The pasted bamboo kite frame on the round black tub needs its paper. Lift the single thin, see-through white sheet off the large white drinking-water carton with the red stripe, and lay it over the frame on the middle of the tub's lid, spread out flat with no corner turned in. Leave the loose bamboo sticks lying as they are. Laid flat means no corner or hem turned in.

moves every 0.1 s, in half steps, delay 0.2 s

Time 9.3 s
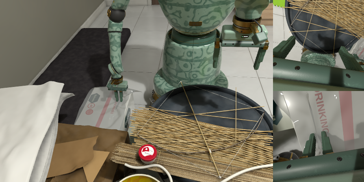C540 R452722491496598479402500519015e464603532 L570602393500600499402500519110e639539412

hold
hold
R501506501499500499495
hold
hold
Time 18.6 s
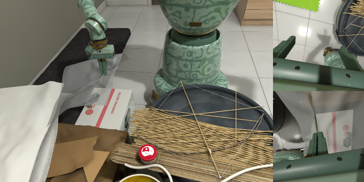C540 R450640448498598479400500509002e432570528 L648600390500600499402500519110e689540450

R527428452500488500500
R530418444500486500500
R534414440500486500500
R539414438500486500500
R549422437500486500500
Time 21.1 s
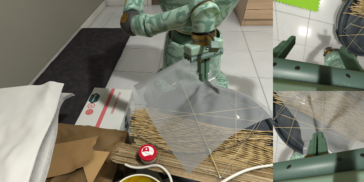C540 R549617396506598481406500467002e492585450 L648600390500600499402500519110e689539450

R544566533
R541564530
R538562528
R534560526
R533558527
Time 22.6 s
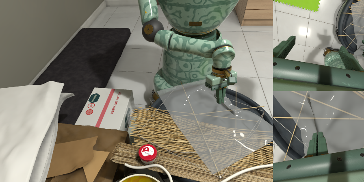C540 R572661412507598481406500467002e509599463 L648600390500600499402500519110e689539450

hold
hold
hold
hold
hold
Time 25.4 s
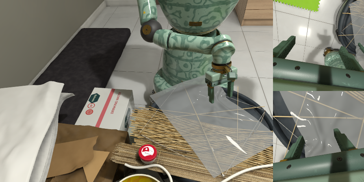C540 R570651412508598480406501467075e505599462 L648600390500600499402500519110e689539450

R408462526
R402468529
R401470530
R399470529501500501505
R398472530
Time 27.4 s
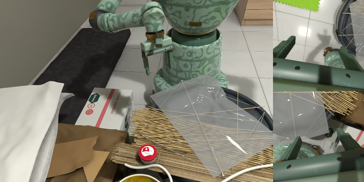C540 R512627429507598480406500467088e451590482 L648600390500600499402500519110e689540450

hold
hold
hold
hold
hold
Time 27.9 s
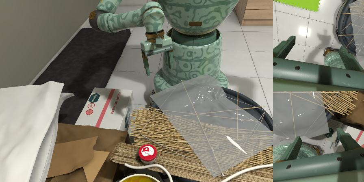C540 R512627429507598480406500467088e451590482 L648600390500600499402500519110e689540450

done
